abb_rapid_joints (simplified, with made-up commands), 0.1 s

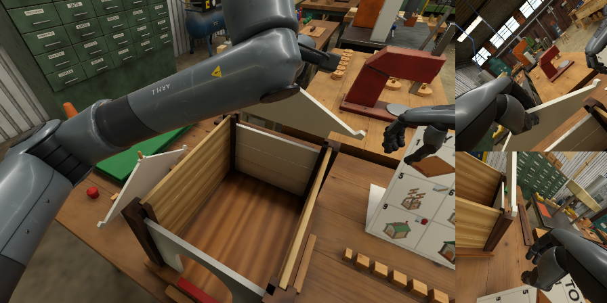R joints 61 123 -59 128 116 -44 -5, 481 -376 243, 0 0 -100, 90 43 0, 23, tips 16 27 124, 25 67 125, 6 66 124, -14 66 121. L joints 77 28 -47 113 42 -86 51, 541 -126 366, 29 -11 -95, -78 54 -31, 3, tips 17 -36 123, 24 -57 125, 6 -56 124, -13 -54 121. Torso joints 629. Base. Head 0 43. Camera 133 0 569, 73 0 -68, 0 -100 0
T_ROB_R: MoveAbsJ [61.0,123.2,-59.4,127.8,116.4,-43.6,-4.6], v10, fine, tool0;
T_ROB_R: g_MoveTo 23.1;
T_ROB_R: Set_thumb [16.2,26.9,123.6];
T_ROB_R: Set_index [25.3,66.5,124.5];
T_ROB_R: Set_middle [5.6,66.4,124.3];
T_ROB_R: Set_ring [-14.3,66.4,120.9];
T_ROB_L: MoveAbsJ [77.1,28.2,-47.1,112.8,42.1,-86.4,51.3], v10, fine, tool0;
T_ROB_L: g_MoveTo 3.3;
T_ROB_L: Set_thumb [16.9,-36.3,123.1];
T_ROB_L: Set_index [24.3,-56.6,124.8];
T_ROB_L: Set_middle [5.6,-55.7,124.4];
T_ROB_L: Set_ring [-13.2,-54.0,121.2];
Set_torso [628.5];
Set_base [0.0,0.0,0.0];
Set_head [0.0,42.9];

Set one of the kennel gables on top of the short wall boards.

T_ROB_R: Set_thumb [16.3,26.9,123.6];
T_ROB_R: Set_index [25.5,66.8,124.4];
T_ROB_R: Set_ring [-14.5,66.4,120.8];
T_ROB_L: MoveAbsJ [76.2,28.6,-47.2,113.7,41.5,-85.6,51.2], v40, fine, tool0;
T_ROB_L: g_MoveTo 0.0;
T_ROB_L: Set_thumb [22.9,-76.4,101.1];
T_ROB_L: Set_index [22.3,-32.0,112.6];
T_ROB_L: Set_middle [5.6,-44.8,118.4];
T_ROB_L: Set_ring [-12.3,-46.2,117.6];
Set_base [-0.1,0.0,0.0];
